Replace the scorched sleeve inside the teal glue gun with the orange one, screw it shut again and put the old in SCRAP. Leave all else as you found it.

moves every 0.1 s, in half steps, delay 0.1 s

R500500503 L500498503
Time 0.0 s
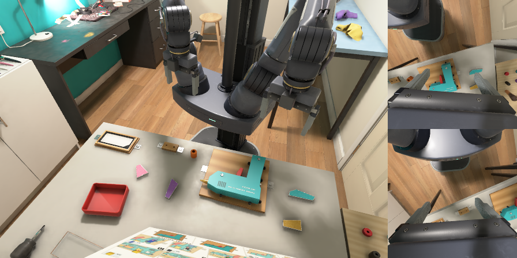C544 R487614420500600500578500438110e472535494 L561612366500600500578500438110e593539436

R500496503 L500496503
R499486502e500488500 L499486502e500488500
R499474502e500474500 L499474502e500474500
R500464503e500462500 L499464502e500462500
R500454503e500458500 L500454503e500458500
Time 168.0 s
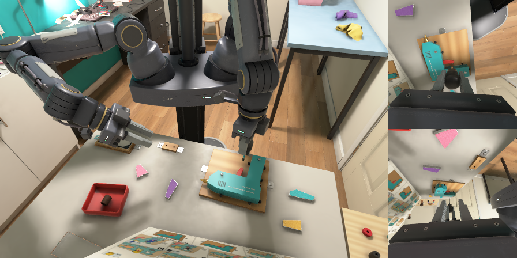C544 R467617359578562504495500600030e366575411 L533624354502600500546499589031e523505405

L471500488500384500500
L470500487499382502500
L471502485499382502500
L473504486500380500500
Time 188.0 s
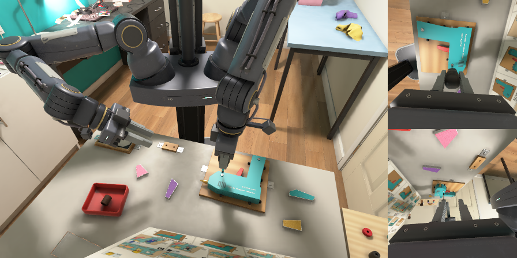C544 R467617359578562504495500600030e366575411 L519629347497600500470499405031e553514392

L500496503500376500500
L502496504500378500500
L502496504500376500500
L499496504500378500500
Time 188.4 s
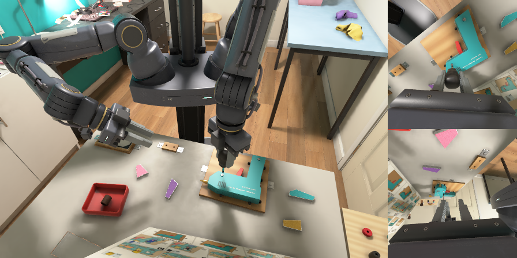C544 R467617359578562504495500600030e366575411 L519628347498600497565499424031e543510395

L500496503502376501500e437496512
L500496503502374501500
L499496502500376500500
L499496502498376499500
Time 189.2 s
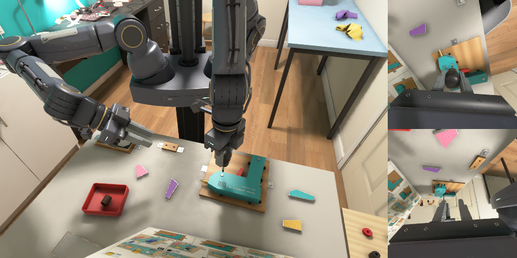C544 R467617359578562504495500600030e366575411 L518627347503600499560499580031e518510401

L500496500500374500500
L503496500500376500500
L503496500500378500500
L503496500500376500500
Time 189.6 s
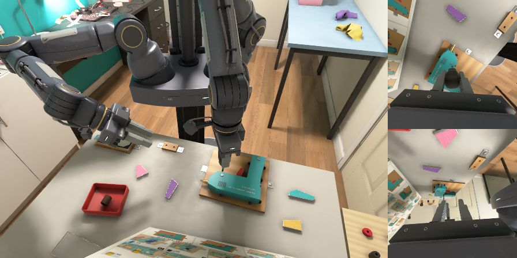C544 R467617359578562504495500600030e366575411 L518627347503600502485499599031e508514403

L502498501498378499500
L503498502498382499500e455530506
L503498502500424500500
L503498502500470500500
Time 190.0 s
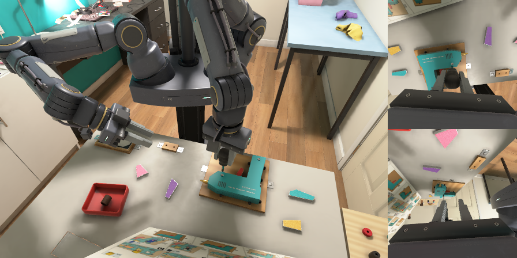C544 R467617359578562504495500600030e366575411 L518626346501600503411499545031e498520404

hold
hold
L502508501
L502518501
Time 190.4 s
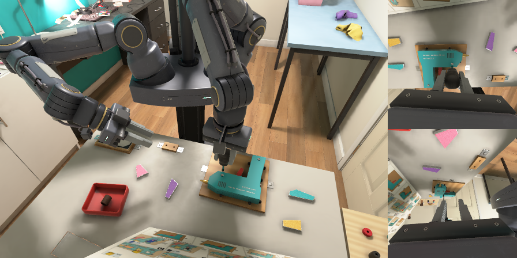C544 R467617359578562504495500600030e366575411 L518626346501600503408499540031e497521404

L502522501
L502518501
L502512501
L502508501499508502500
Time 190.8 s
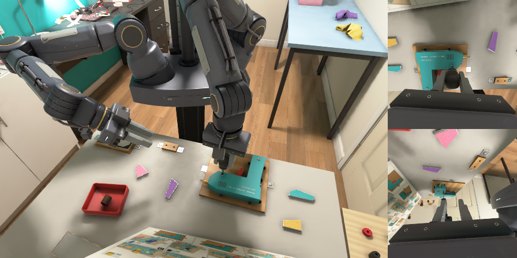C544 R467617358578562504495500600030e366575411 L518631346501600503409499541031e497523402

L500504503499548502500
L500504503499594502500
L500504503500620500500
L500504503499626502500
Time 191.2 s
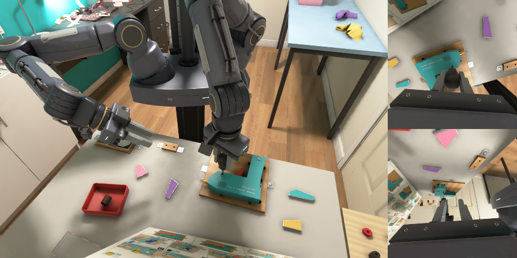C544 R467617359578562504495500600030e366575411 L518631347502600503434499575031e500521401

L502504504499628502500
L502504504499626502500
L502502504500624500500e546482490
L503502502500626500500
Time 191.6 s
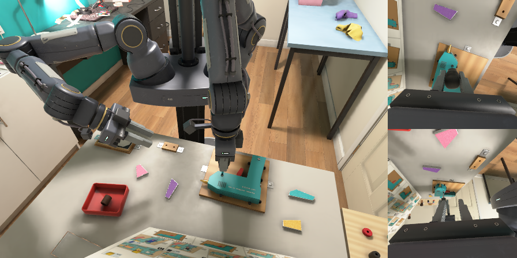C544 R467617359578562504495500600030e366575411 L518631347503600500507500600031e510515400

L503502502500626500500
L503502502500624500500
L503502502500628500500
L503502502500626500500
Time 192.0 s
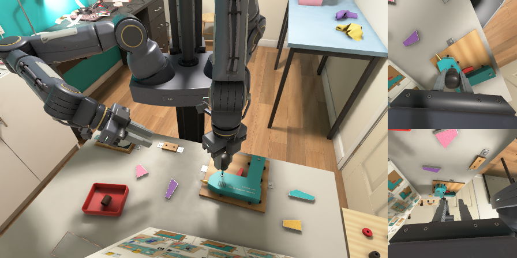C544 R467617359578562504495500600030e366575411 L518631347502600497589499546031e521512398

L503502502500624500500
L504502501500624500500
L504502501500628500500
L504502501500628500500
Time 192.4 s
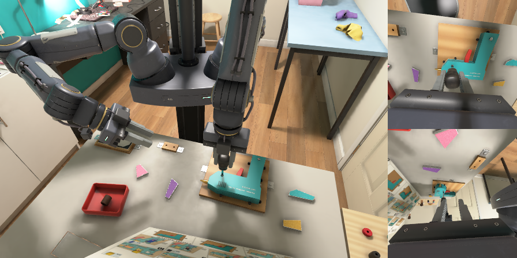C544 R467617359578562504495500600030e366575411 L518631347500600497596499471031e533511395

L504502501500626500500
L504502501500626500500
L503502500500626500500
L503502500497624500500e544520486
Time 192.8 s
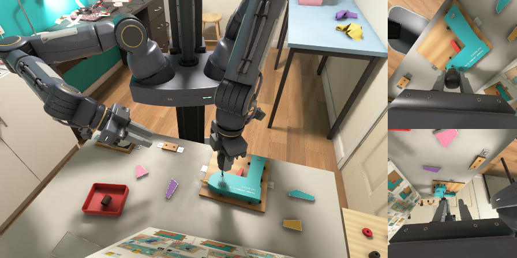C544 R467617359578562504495500600030e366575411 L518631347497600499526500403031e546513392

L503502500497626500500
L503502500497628500500
L501502498500626500500
L501502498500624500500
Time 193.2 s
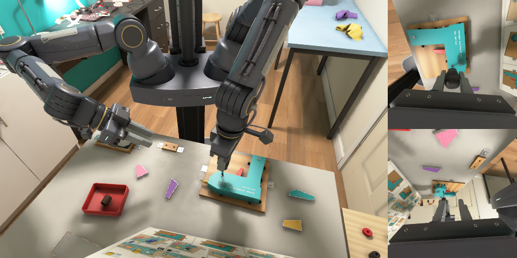C544 R467617359578562504495500600030e366575411 L518632347497600501440499420031e555517389

L500502500497626500500
L500502500497624500500
L500502500499626502500
L500500500499618502500
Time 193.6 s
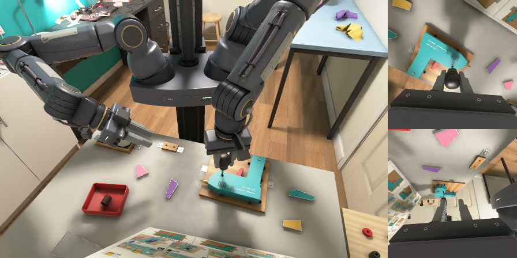C544 R467617359578562504495500600030e366575411 L518632347500600503400500496031e562522386

L502492501499576502500
L502486501499524502500
L502482501500464500500
L502486501500418500500
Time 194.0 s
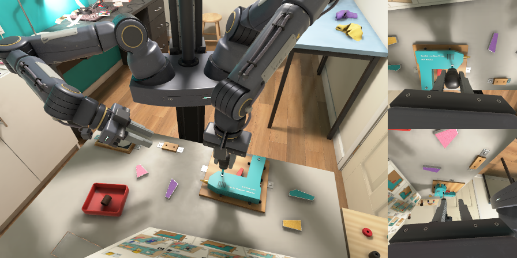C544 R467617358578562504495500600030e366575411 L518630346500600503406499535031e566525386

L502490501500396500500
L503490502500392500500
L503490502500390500500
L503490502500392500500
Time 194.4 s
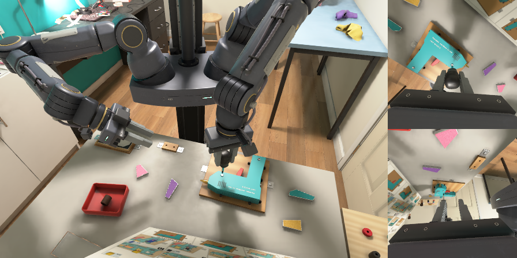C544 R467617359578562504495500600030e366575411 L519628346498600503407499464031e563520388

L503490502500392500500e465474516
L500492503500400500500
L500494503500436500500
hold
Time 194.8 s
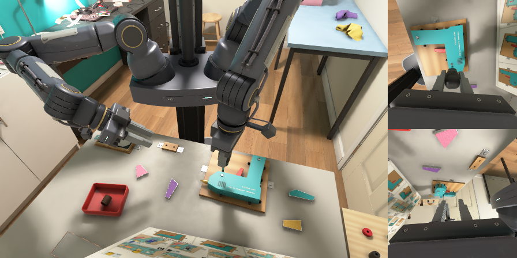C544 R467617359578562504495500600030e366575411 L519626346497600500456499410031e556515392

L503498502500496500500
hold
L502498501
L502500501
L502510501
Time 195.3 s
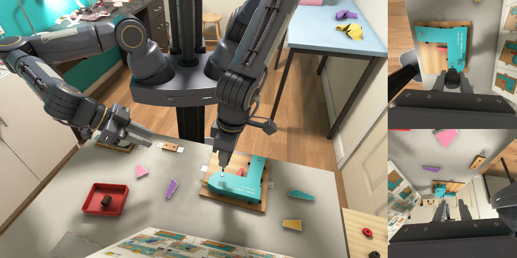C544 R467617359578562504495500600030e366575411 L519626347497600500460499408031e555514392

L502518504502500501500
L502520504
L502516501
L502512501
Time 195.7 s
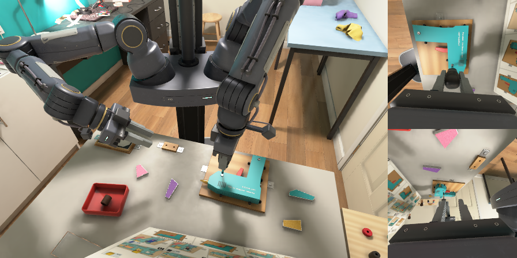C544 R467617358578562504495500600030e366575411 L519630347496600501460500408031e555516390

L502510501498506499500
L500506503498534499500
L502502501500564500500
L502502501500580500500
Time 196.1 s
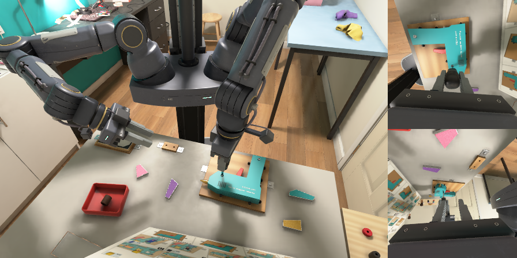C544 R467616359578562504495500600030e366575411 L519631347497600501451499413031e555517389

L502502501500586500500
L502502501500588500500
L502502501500582500500
L502502501499554502500
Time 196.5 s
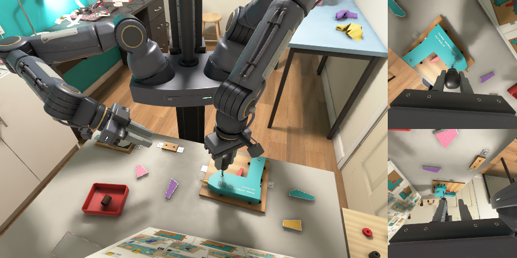C544 R467617359578562504495500600030e366575411 L518631346498600504408500460031e560521387

L502502501499522502500
hold
hold
L502502501498496499500
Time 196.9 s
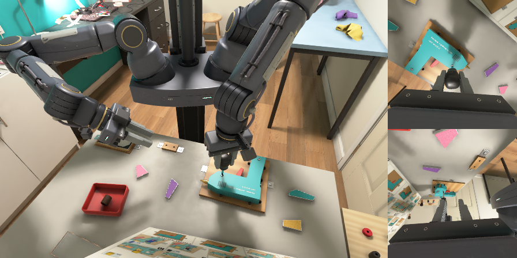C544 R467617359578562504495500600030e366575411 L518631346498600504404499474031e562522387

L502500501498490499500
L502496501
L502488501500496500500
L503470502
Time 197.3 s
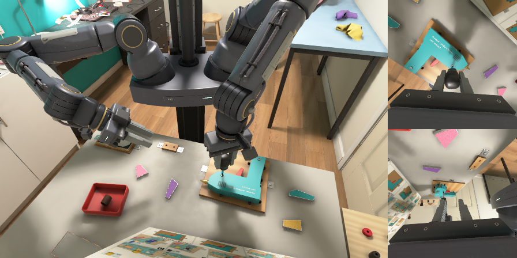C544 R467617358578562504495500600030e366575411 L518631346498600503405499469031e562522387

L502452504
L500446503
L498448503499494502500
L481468508501458508500
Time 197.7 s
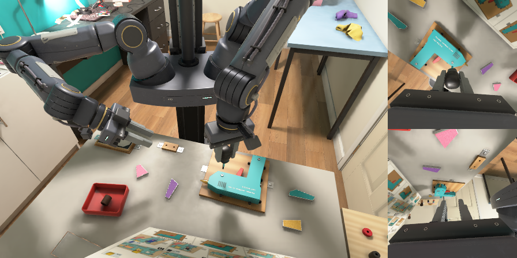C544 R467617359578562504495500600030e366575411 L518622346498600503405499468031e563518390

L463488514502422517500
L454496517507402521500
L452496519510396523500
R503500502 L454496517514396524500
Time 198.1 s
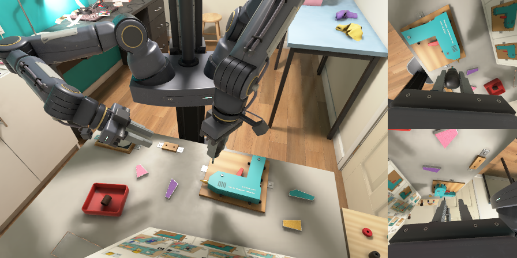C544 R467617359578562504495500600030e366575411 L511619349485599502437492423031e562514394

L454496517517400524500
L454496517524400524500
L455496518529404525500
R503500502 L454496517532402527500
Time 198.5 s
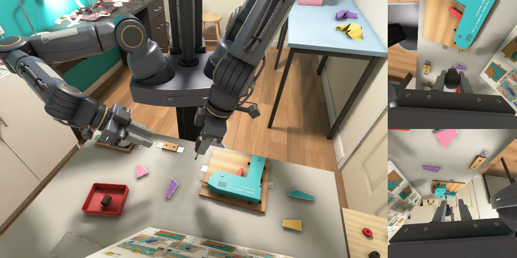C544 R467617359578562504495500600030e366575411 L501619352469595499505501400031e559511396

L454494517535404527500
R502500504 L455494518539408528500
L455494518543410529500
R503502502499500502500 L455496518548412530500
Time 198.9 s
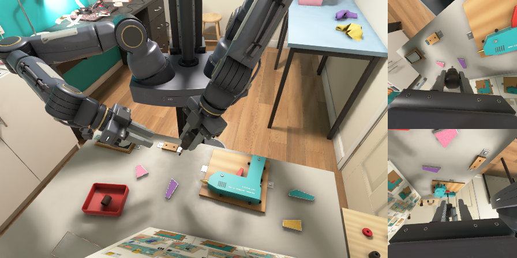C544 R467617359578562504495500600030e366575411 L491618356452588496564532430031e558510397

R509504502 L456494517547420527500
R516510502 L463494514543432523500
R523516503 L472496513537446521500
R532522505 L483496509526464515500
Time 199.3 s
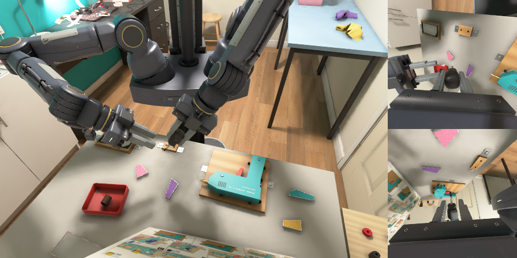C544 R469619359578563504495500600030e366575410 L482617359440580494580559487031e558511395

R535524504 L491496505515480510500
R529522505e509518482 L495498503506490505500
R520516503500500500470 Le496500499
R510506503
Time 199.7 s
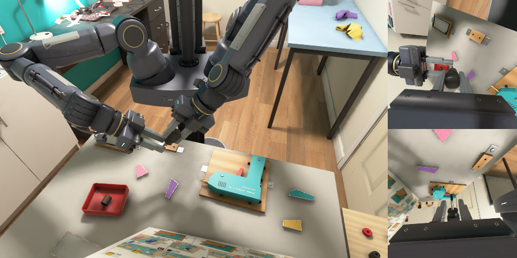C544 R476624359578563504495500600030e369578405 L480617360436577493577564505031e560513394

hold
L503500502
hold
hold
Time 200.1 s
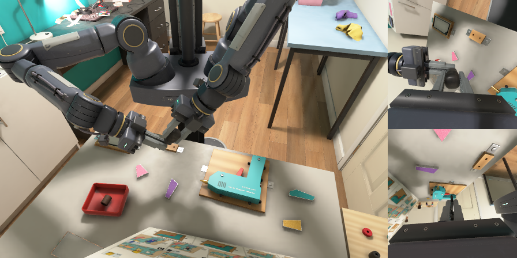C544 R476624359578563504495500600006e369578404 L480617360436577493577564504031e559513394

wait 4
R499498502
hold
hold
hold
L503498502500500500525
hold
hold
hold
L502498501
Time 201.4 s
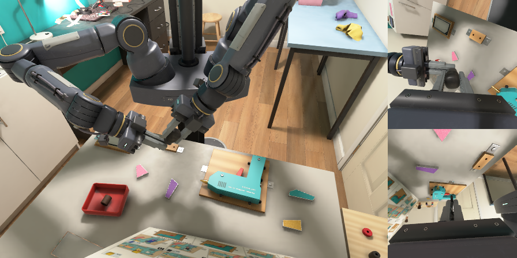C544 R476624359578563504495500600006e369578404 L480617360436576493576564504031e559513394

hold
L503496502
L509490505
L521476506
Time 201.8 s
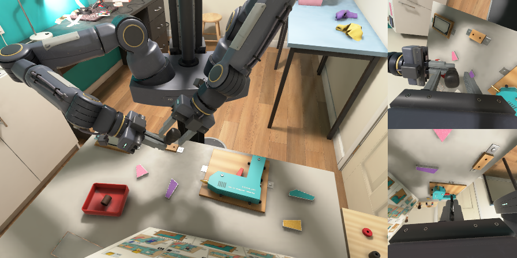C544 R476624359578563504495500600006e369578405 L480617360436577493576564504056e559513394

L533462506
R497500500502502501500 L545452504
R488502493505506504500 L552450502
R471506482513514510500 L558454497
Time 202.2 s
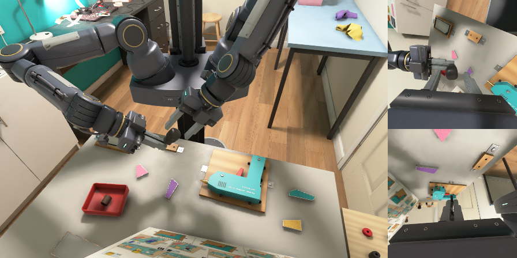C544 R476624359578563504495500600006e369578405 L486610360436577493576564504056e563508402

R451510472522524517500 L564462489
R431516459529534525500 L558470487
R414520448534544531500e507438495 L541482489
R400524440537552534500 L525488494
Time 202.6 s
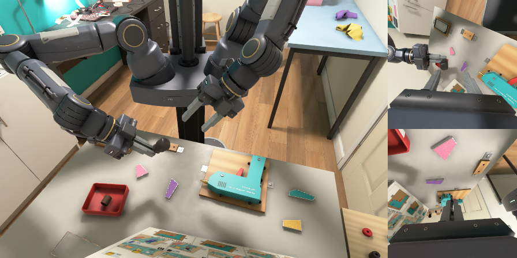C544 R466627353571571502512485598006e369570405 L499602358436577493576564504056e568504410

R396524439534556534500
R396522439531560535500
R397520437527562534500
R397522437524564531500e524464478
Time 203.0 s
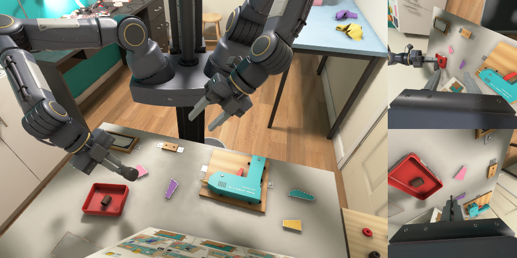C544 R444632341552586498554470579006e372556403 L502601357436577493576564504056e569503411

R392522436519566530500
R394520438515566529500
R398518438512566530500
R397518437508568529500e530494465
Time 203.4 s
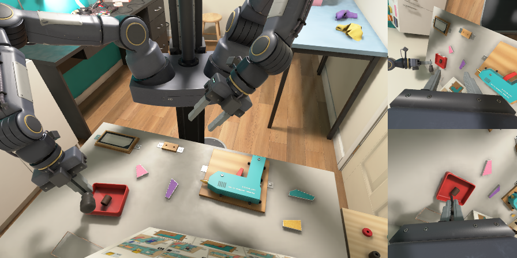C544 R422637327530595493588476540006e377550398 L501601357436577493576564504056e569503412

R397520437503570528500
R402524444499566524500
R420526450497554520500
R441536462496540515500
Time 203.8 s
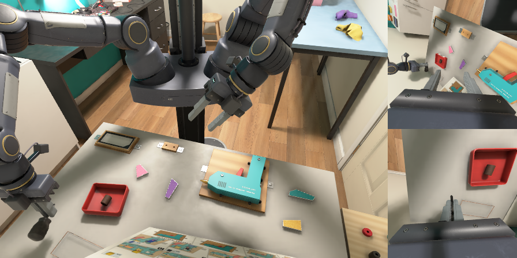C544 R400641314506599488599493492006e383549391 L501601357436577493577564504056e569503412

R467548474497524510500
R484550488
R497540495499502502500
R500528497
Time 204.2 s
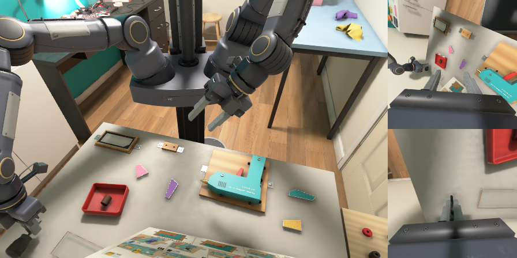C544 R391651308496599487596500472006e387555385 L501601357436577493576564504056e569503412

R503516500
R502506501500500500519
hold
hold
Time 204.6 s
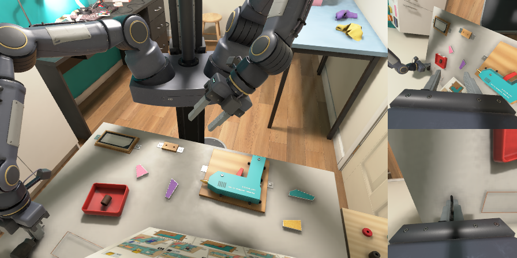C544 R391655308496599487596500472006e387558384 L501601357436577493576564504056e569503412

hold
hold
hold
hold
